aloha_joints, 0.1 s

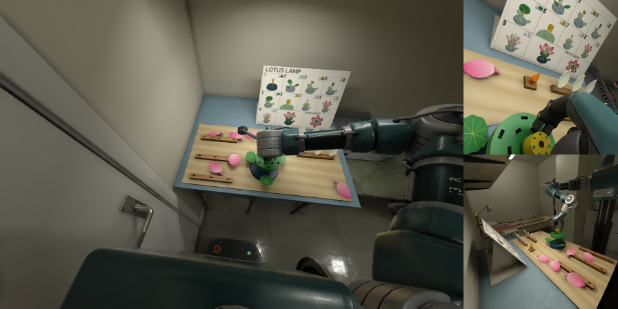R joints 89 38 -115 121 43 -88 122, 479 -109 144, -1 -1 -100, 87 -50 0, 38, tips 14 20 125, 24 73 125, 7 73 126, -10 40 62, -22 40 56. Torso joints 798. Base. Head 7 58. Camera 123 5 685, 53 6 -85, 11 -99 0
[1.546, 0.662, -2.009, 2.106, 0.742, -1.529, 2.134, 0.40, 0.014, 0.020, 0.125, 0.024, 0.073, 0.125, 0.007, 0.073, 0.126, -0.010, 0.040, 0.062, -0.022, 0.040, 0.056, 0.798, 0.000, 0.000, 0.000, 0.114, 1.008]

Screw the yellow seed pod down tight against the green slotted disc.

[1.623, 0.814, -2.120, 2.172, 0.574, -1.144, 1.723, 0.40, 0.015, 0.019, 0.125, 0.023, 0.073, 0.125, 0.007, 0.074, 0.126, -0.010, 0.040, 0.065, -0.022, 0.040, 0.058, 0.798, 0.000, 0.000, 0.000, 0.114, 1.008]
